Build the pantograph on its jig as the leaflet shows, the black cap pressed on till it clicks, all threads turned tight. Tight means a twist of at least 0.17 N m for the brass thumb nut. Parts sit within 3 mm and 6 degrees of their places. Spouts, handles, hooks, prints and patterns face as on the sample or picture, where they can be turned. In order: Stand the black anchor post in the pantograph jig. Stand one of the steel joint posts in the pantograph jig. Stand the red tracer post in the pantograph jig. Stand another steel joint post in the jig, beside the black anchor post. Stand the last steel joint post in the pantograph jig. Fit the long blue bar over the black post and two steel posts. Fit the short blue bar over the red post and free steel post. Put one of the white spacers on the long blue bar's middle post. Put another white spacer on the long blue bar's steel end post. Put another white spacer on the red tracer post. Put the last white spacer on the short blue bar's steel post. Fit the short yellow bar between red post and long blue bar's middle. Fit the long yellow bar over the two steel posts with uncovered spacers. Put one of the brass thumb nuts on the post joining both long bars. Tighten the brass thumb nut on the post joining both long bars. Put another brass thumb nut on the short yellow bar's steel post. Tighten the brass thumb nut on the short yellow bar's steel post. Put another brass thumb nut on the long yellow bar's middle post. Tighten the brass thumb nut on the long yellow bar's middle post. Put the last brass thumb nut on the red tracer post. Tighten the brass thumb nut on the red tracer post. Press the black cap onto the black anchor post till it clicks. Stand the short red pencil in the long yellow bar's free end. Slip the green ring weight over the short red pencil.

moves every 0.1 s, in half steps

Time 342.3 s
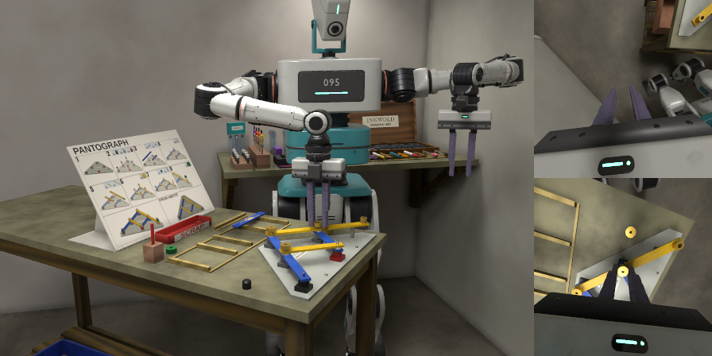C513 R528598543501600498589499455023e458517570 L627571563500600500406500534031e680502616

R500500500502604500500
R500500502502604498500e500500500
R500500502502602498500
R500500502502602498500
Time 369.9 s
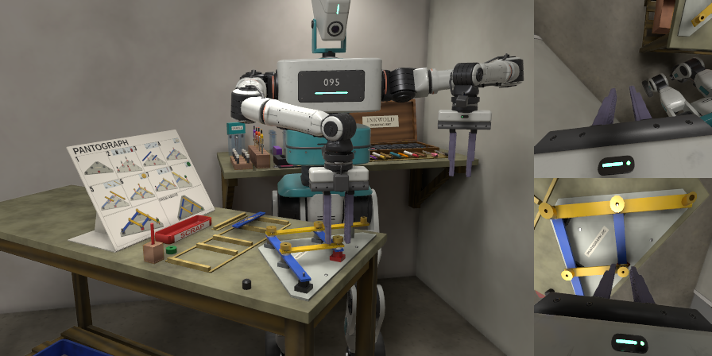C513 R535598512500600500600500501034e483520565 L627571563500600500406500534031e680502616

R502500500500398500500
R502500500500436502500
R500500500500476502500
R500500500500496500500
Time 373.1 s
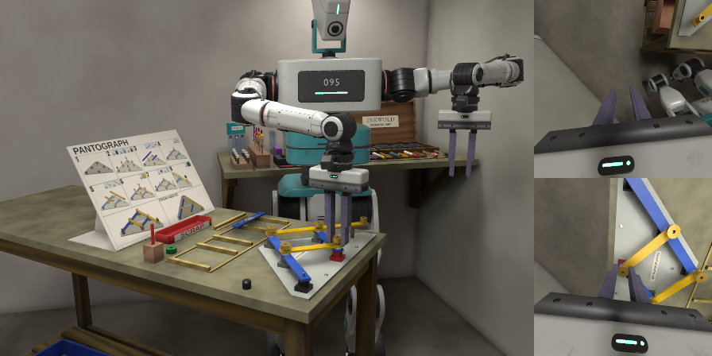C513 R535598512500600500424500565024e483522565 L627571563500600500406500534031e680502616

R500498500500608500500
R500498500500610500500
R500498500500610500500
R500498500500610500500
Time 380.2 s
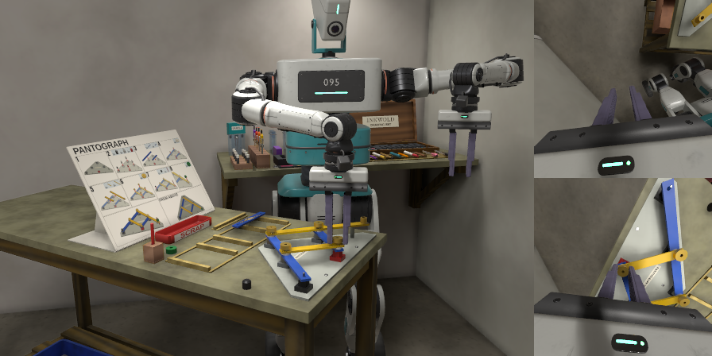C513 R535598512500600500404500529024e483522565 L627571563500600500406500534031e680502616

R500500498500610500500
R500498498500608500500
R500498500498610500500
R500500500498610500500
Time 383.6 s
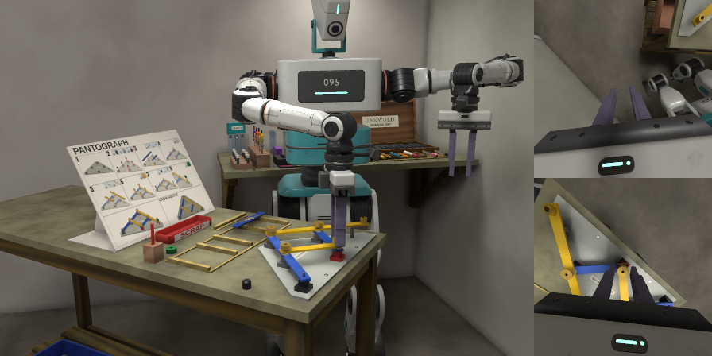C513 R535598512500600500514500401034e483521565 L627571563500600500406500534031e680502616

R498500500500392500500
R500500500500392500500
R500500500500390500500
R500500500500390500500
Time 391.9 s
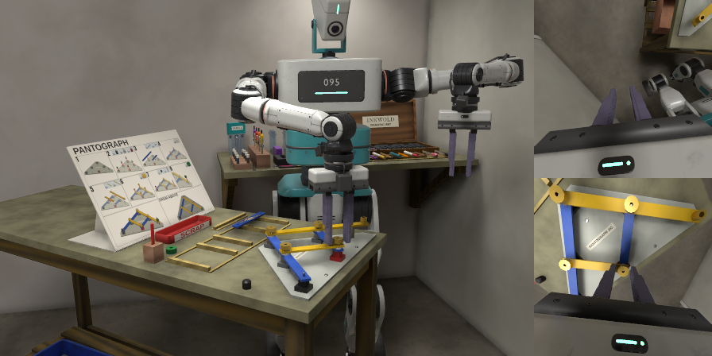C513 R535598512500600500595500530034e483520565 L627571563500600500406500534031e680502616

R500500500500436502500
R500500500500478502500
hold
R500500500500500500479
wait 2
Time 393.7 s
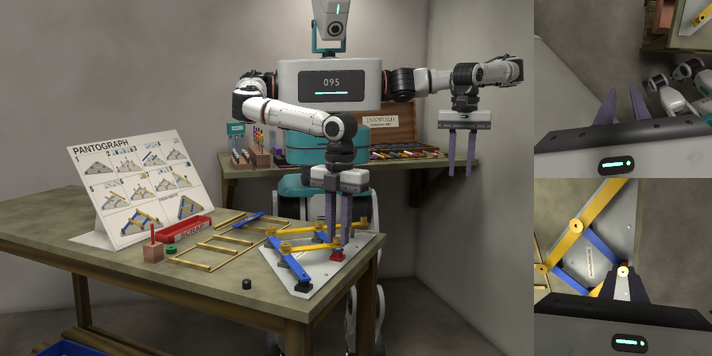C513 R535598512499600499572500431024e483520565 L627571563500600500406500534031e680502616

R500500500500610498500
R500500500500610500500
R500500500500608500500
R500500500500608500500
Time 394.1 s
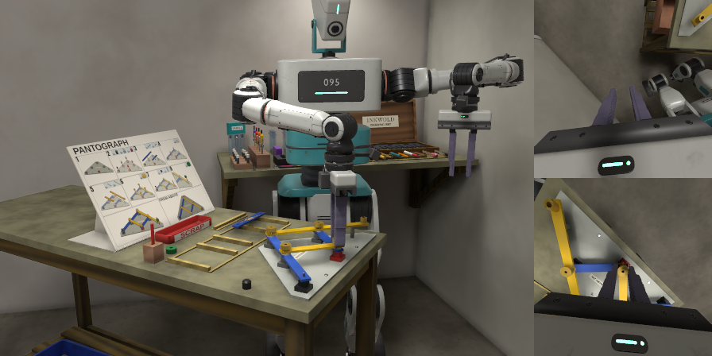C513 R535598512500600500498500400024e483521565 L627571563500600500406500534031e680502616

R500500500500610498500
R500500500500610500500
R500500500500610500500
R500500500498610500500
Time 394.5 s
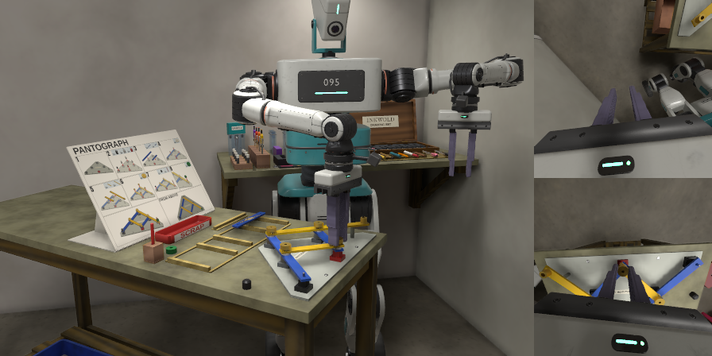C513 R535598512500600500425500433024e483521565 L627571563500600500406500534031e680502616

R500500500498608500500
R500500500500608500500
R500500500500610500500
R500500500500610500500
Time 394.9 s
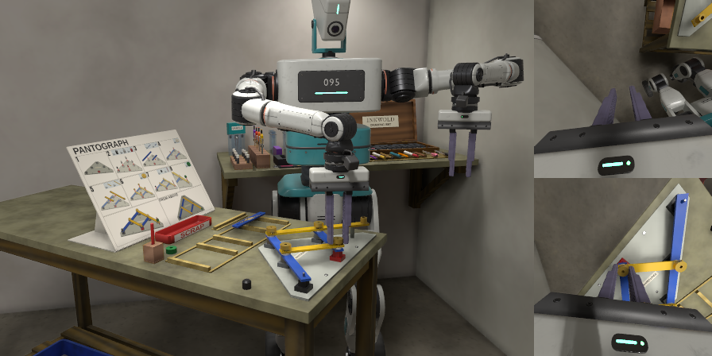C513 R535598512500600500400500509024e483521565 L627571563500600500406500534031e680502616

R500500500500610500500
R500500500500610500500
R500500500500608500500
R500498500500608500500
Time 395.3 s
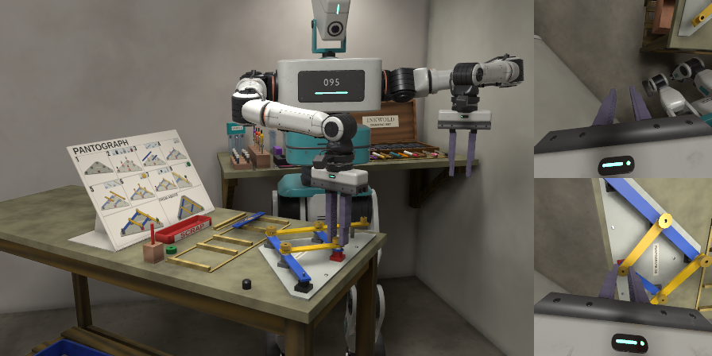C513 R535598512500600500439500579023e483522565 L627571563500600500406500534031e680502616

R500498500500610500500
R500500500500610500500
R500500500500610500500
R500500500500602500511
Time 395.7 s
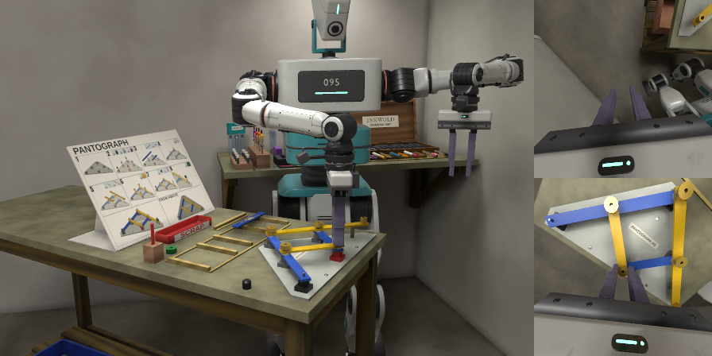C513 R535598512500600500517500599023e483523565 L627571563500600500406500534031e680502616

R500500500500564500500
hold
hold
hold
hold
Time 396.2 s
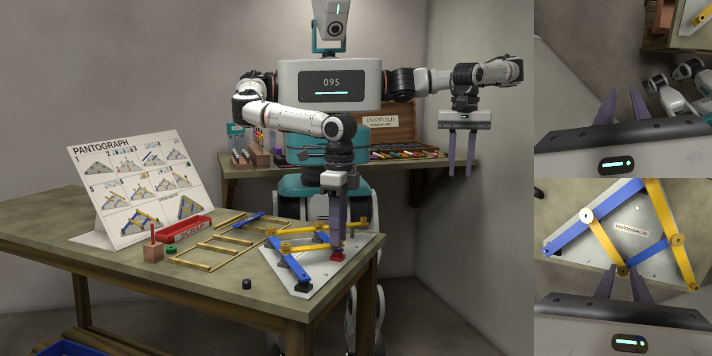C513 R535598512500600500544500590034e483523566 L627571563500600500406500534031e680502616

R500500500500454500500
R500500500500410500500
R500500500500392500500
R498500500500390500500
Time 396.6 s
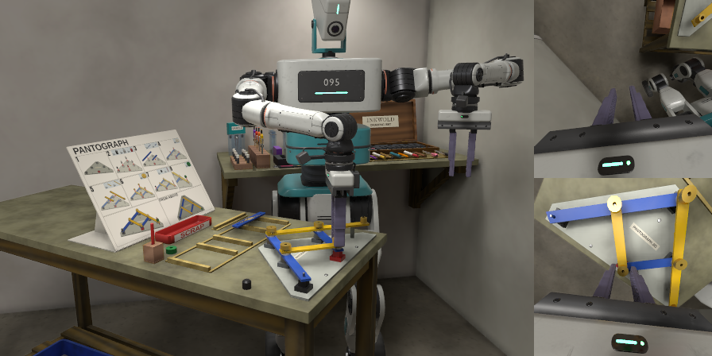C513 R535598512500600500492500600034e483522565 L627571563500600500406500534031e680502616

R498500498500390500500
R500500498500392500500
R502498500500392500500
R500498500500390500500
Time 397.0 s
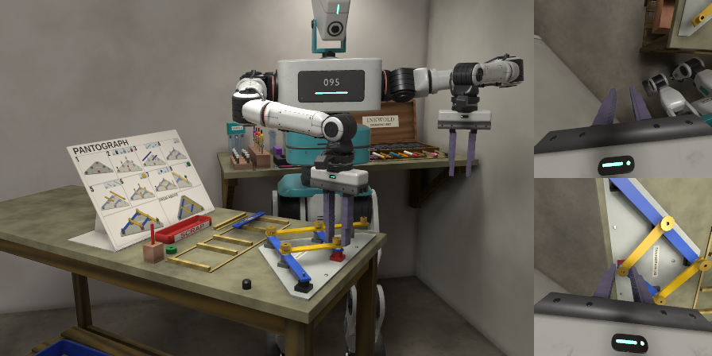C513 R535598512500600500421500562034e483522565 L627571563500600500406500534031e680502616

R500500500500390500500
R500500500500392500500
R500500500500392500500
R500500500500390500500
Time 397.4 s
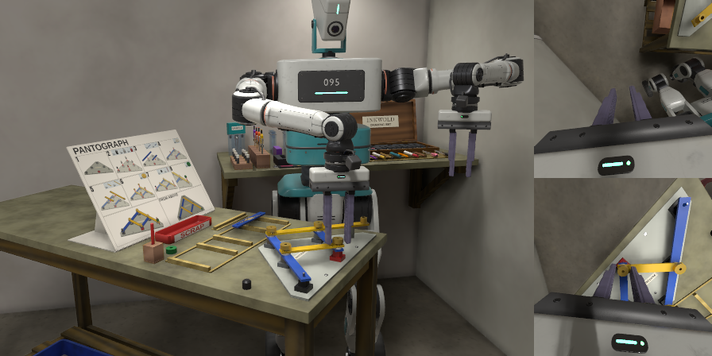C513 R535598512500600500401500484034e483521565 L627571563500600500406500534031e680502616

R500500500500390500500
R500500500500390500500
R500500500500392500500
R500500500500392500500
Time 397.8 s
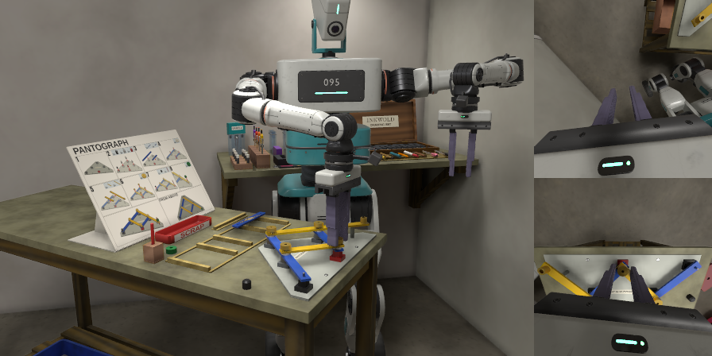C513 R535598512500600500444499417034e483521565 L627571563500600500406500534031e680502616

R500500500500390500500
R500500500500390500500
R500500500502392500500
R500500500502392500500
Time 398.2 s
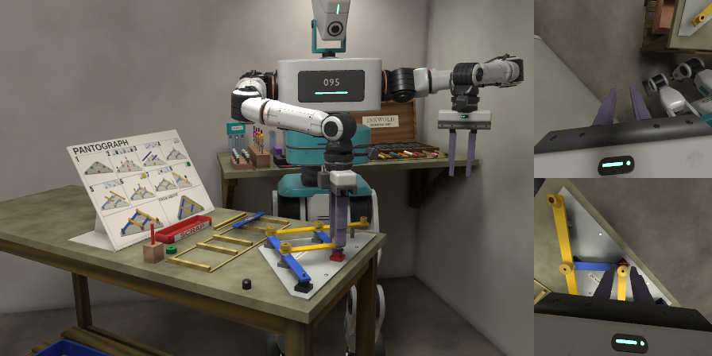C513 R535598512500600500523500403034e483520565 L627571563500600500406500534031e680502616

R500500500500390500500
R500500500500390500500
R500500500500390500500
R500500500500390500500
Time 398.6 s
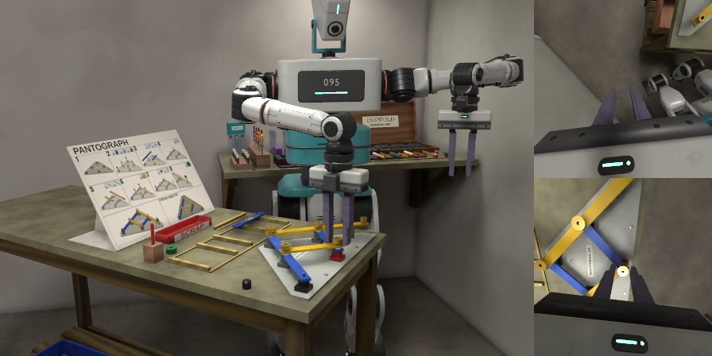C513 R535598512500600500582500442034e483520565 L627571563500600500406500534031e680502616

R500500500500392500500
R500500500500392500500
R500500500498390500500
R500500500498398500500
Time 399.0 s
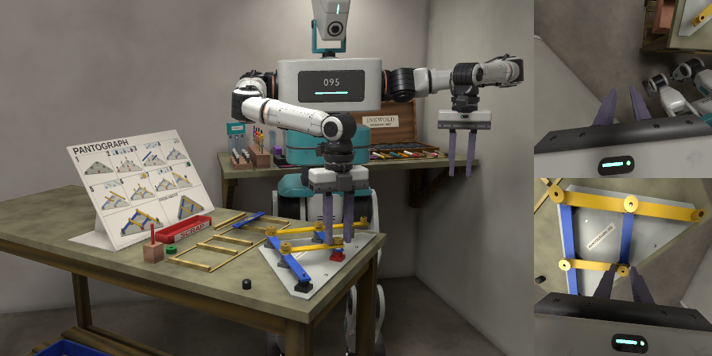C513 R535598512500600500598500520034e483520565 L627571563500600500406500534031e680502616

R500500500500436502500
R500500500
hold
R498500500500500500466
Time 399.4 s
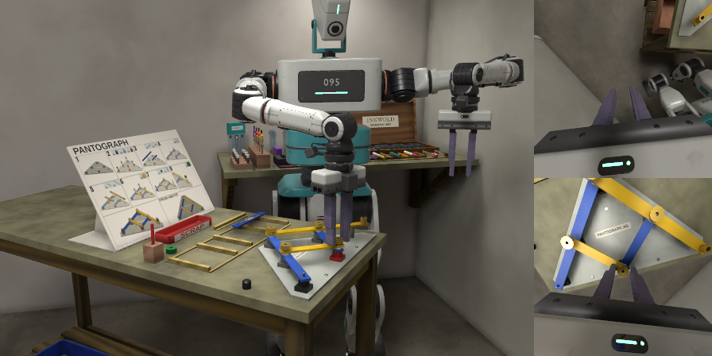C513 R535598512500600500583500556034e483520565 L627571563500600500406500534031e680502616

R500500500
hold
hold
hold
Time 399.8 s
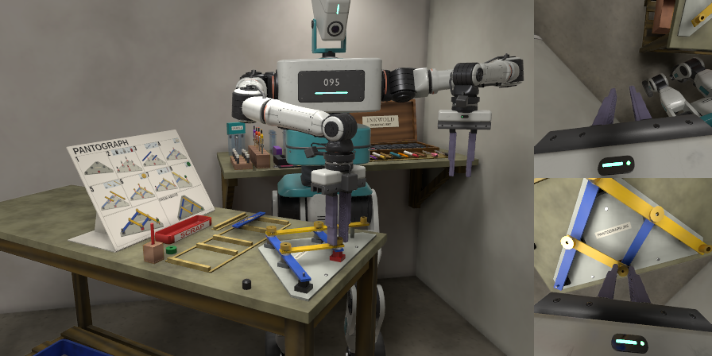C513 R535598512500600500583500556024e483520565 L627571563500600500406500534031e680502616

hold
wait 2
R500500500500538500500
R500500500500576500500
R500500500500590500500
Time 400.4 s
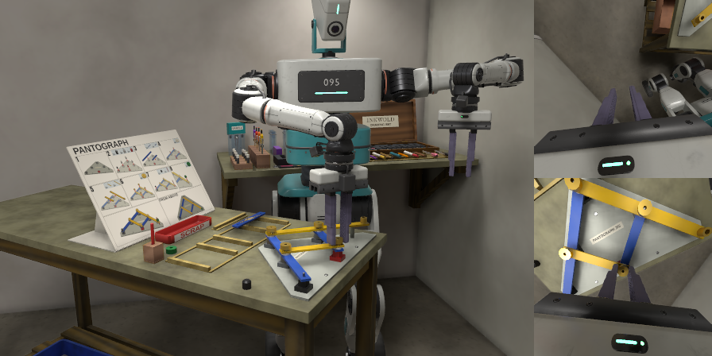C513 R535598512500600500592500539024e483520565 L627571563500600500406500534031e680502616

R500500500500590498500
R500500500500590498500
R500500500500588500500
R500500500500588500500
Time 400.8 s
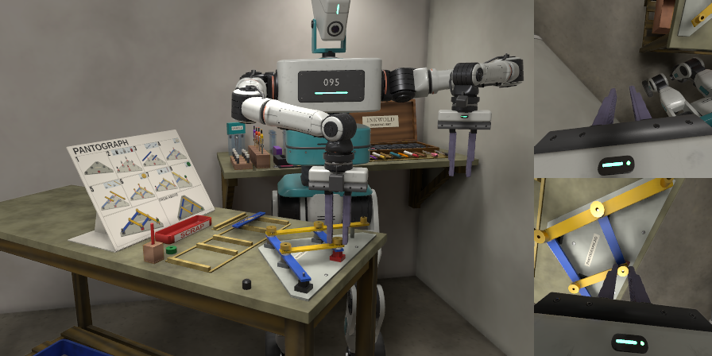C513 R535598512500600500594500465024e483520565 L627571563500600500406500534031e680502616

R500500500500590500500
R500500500500590500500
R500500500500588500500
R500500500498578500500
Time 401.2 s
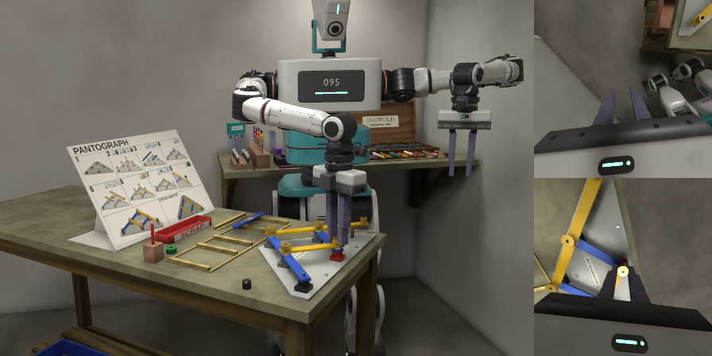C513 R535598512500600500552500414024e483520565 L627571563500600500406500534031e680502616

R500500500498568500500
R500500500500562498500
R500500500500560498500
R500500500500560500500
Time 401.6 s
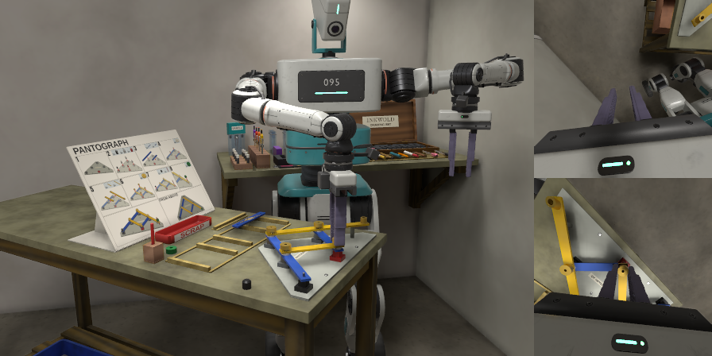C513 R535598512500600500511500401023e483521565 L627571563500600500406500534031e680502616

R502500500500562500500
R500500500500562500500
R500500500500560500500
R500500500500560500500
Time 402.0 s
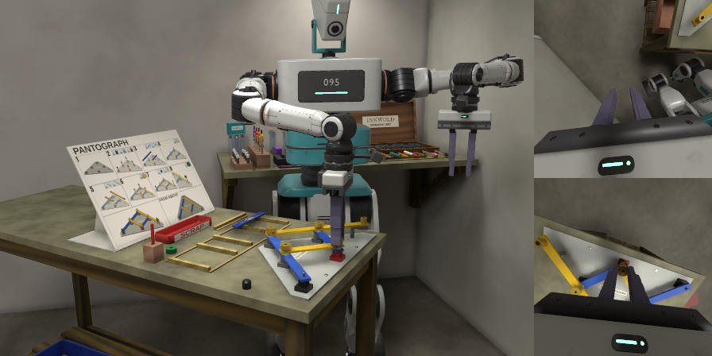C513 R535598512500600500461500408023e483521565 L627571563500600500406500534031e680502616

R500500500500562500500
R500500498500562500500
R500500498500560500500
R500500498500546500500
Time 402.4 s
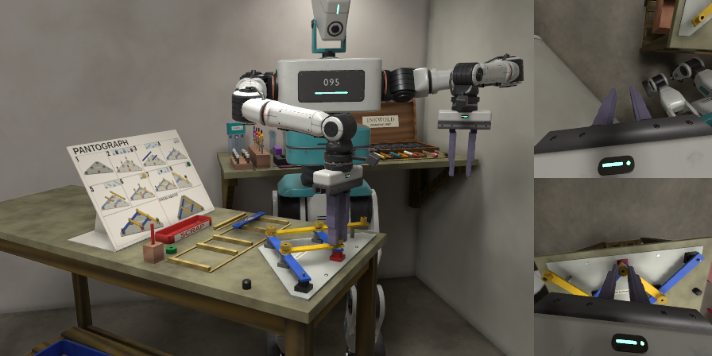C513 R535598512500600500425500434023e483521565 L627571564500600500406500534031e680502616

R500500498498530500500
R500500500500488500500
hold
hold
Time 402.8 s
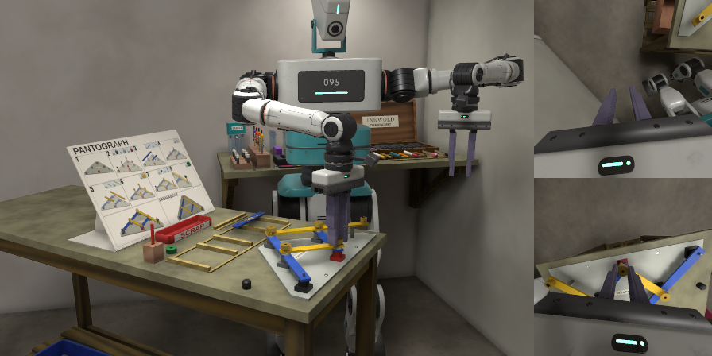C513 R535598512500600500423500437023e483521565 L627571564500600500406500534031e680502616

R500500500500498500500
hold
R500500500500504500500
R500500500500518500500
R500500500500524500500
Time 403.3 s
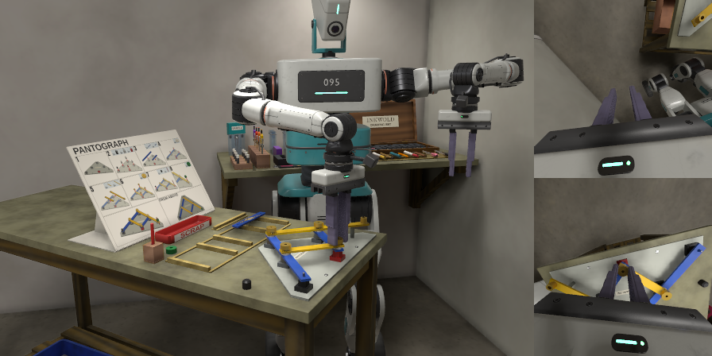C513 R535598512500600500419500442023e483521565 L627571563500600500406500534031e680502616

R500500500500516500500
hold
hold
R500500500500502500511
hold
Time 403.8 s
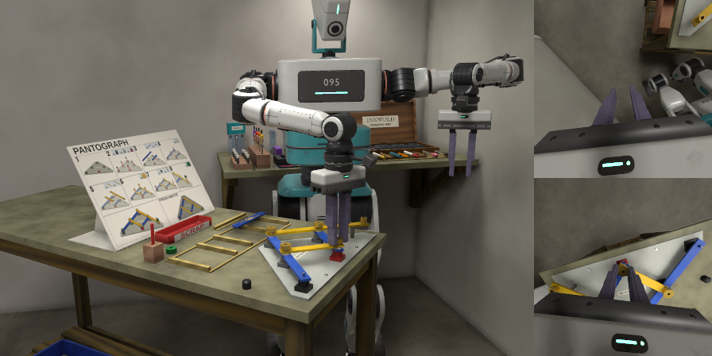C513 R535598512500600500417500445023e483521565 L627571563500600500406500534031e680502616

hold
hold
hold
hold
R500482500
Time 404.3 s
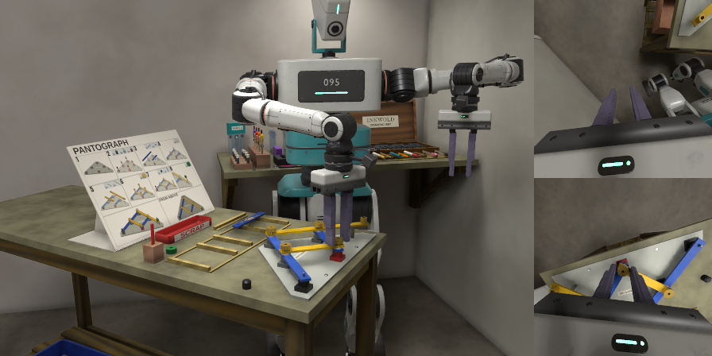C513 R535598512500600500416500445034e483521565 L627571563500600500406500534031e680502616

R496460500
R486434503
R470420504500502500500
R440426507
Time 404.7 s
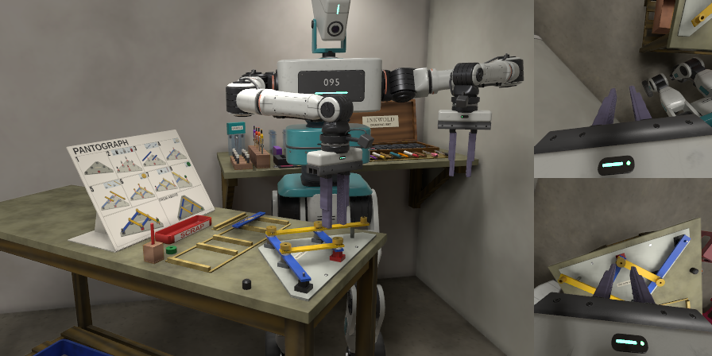C513 R533587512500600500416500446034e478515565 L627571563500600500406500534031e680502616

R415444512502502500500
R399466514502502500500
R393484514500502500500
R391496514502504500500
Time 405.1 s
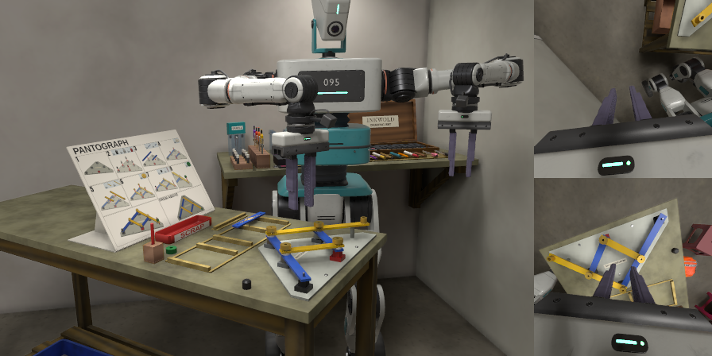C513 R514577515500600500415500447034e459511570 L627571563500600500406500534031e680502616

R391500514
R391502514502502502500
R391502514500504502500
R391500514
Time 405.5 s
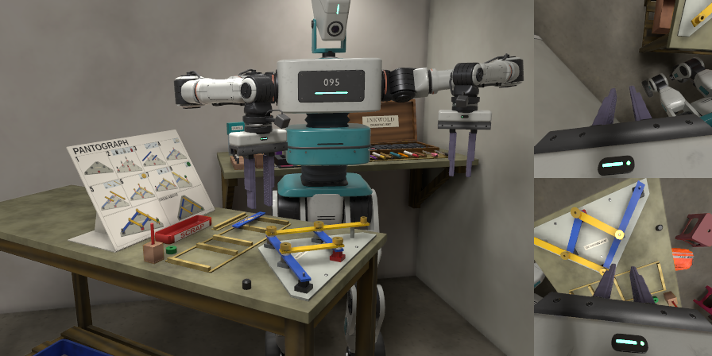C513 R487576518500600500414500450034e442511578 L627571563500600500406500534031e680502616

R389500514500502500503
R389500514502502500500
R391500514502504500500
R391500514500504502500
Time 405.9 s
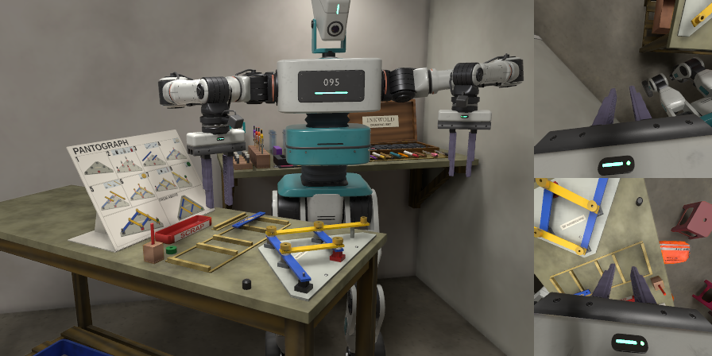C513 R463576521501600500413501451037e430511589 L627571563500600500406500534031e680502616

R391500514
R391500514500502500500
R391500514500504500500
R389500514
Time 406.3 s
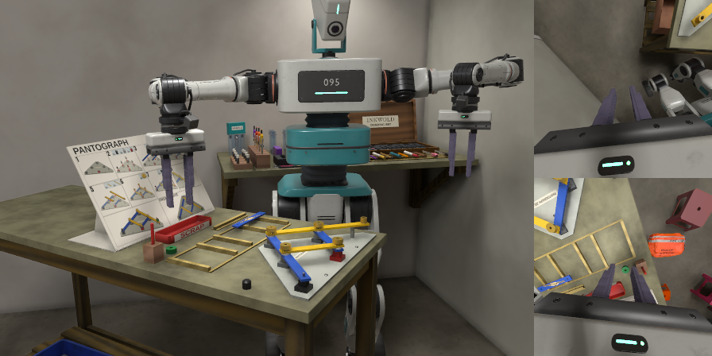C513 R439576525501600500412501453037e422512598 L627571563500600500406500534031e680502616

R391502514500504502500
R395506512e485494519
R405510511
R429514509500502502500
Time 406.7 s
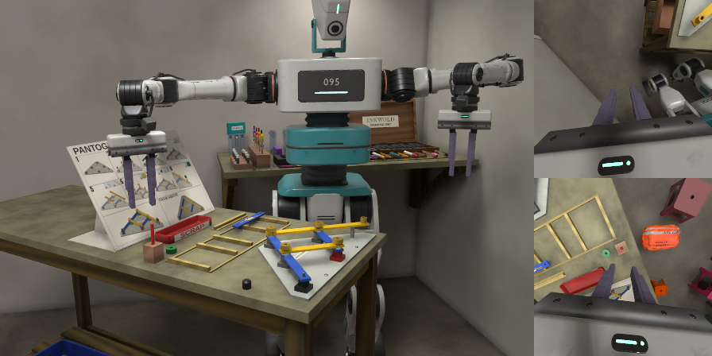C513 R416577528500600500411500455037e419511603 L627571563500600500406500534031e680502616

R456518505
R480512502
hold
hold
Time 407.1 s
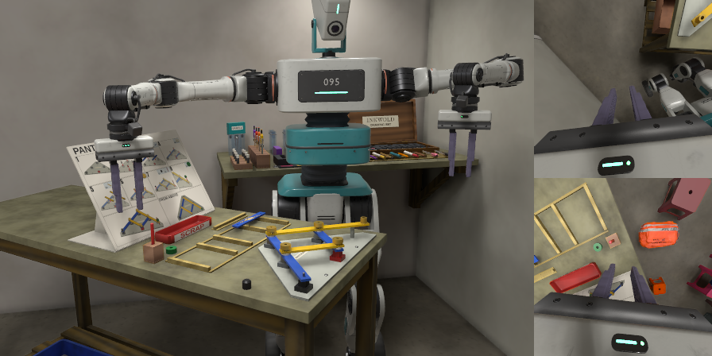C513 R410580529500600500410500456037e419512603 L627571564500600500406500534031e680502616

R500500500
B500500501
B500500508
B500500521
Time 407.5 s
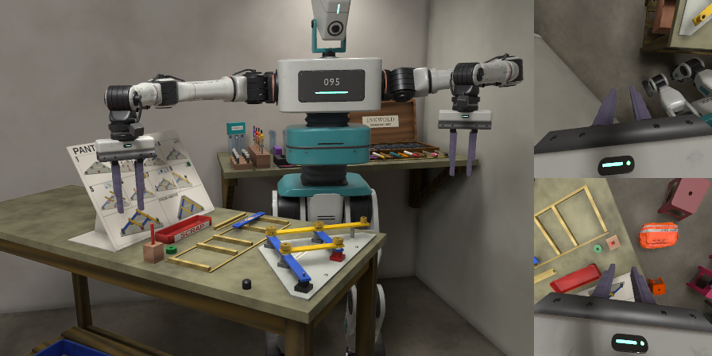C513 R412580526500600500411500454037e419512602 L628571565500600500405500533031e681502617

R502500498 B500500537
R504500498 L502500502 B500500550
B500500560
R502498500 B500500567
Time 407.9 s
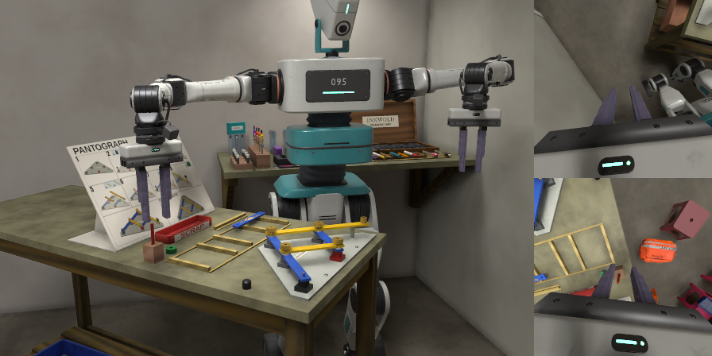C513 R435580506500600500420500441037e428512584 L641571579500600500401500517031e684502637

B500500571
R502500498 B500500571
B500500567
R500500500 B500500559
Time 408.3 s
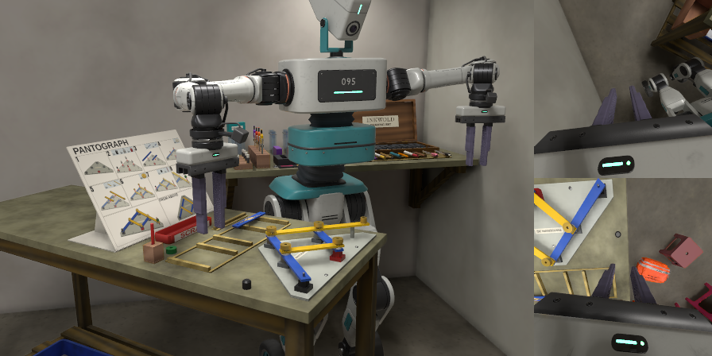C513 R464580488499600500432500427037e446512560 L653571598500600500400500498031e685502667

R498500502 L500500500 B500500549
B500500536
R496500500 B500500522
hold
